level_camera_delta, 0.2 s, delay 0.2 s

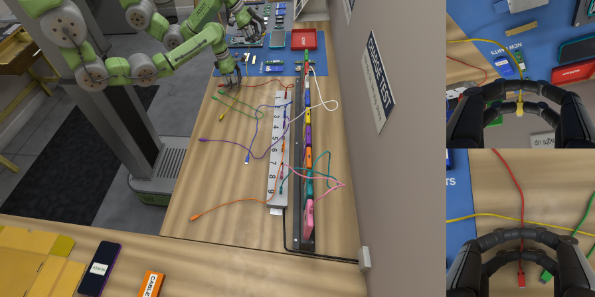R -44 745 943, 24 97 -5, -21 0 -98, 0, tips 19 -5 131, 18 5 132, -18 7 131, -18 -6 131. L 81 619 1092, 55 82 -15, 44 -13 89, 0, tips 18 6 130, 18 -5 131, -18 -13 129, -18 11 130. Base. Camera 756, -11 78 61, 99 14 0

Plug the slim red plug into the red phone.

R501505514500520500500t500507495i500488492m500490494r500510494 L500500500t500478480i500532468m500530475r500469473 B500500500
